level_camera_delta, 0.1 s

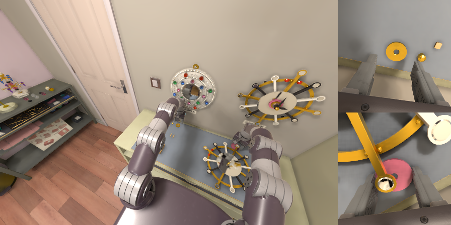R 509 787 428, 1 100 3, -63 -2 77, 56. L 82 739 633, 3 100 6, -93 0 36, 56. Base. Camera 1610, 0 71 71, 100 0 0

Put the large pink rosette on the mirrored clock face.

R500498500500500500490 B500500500
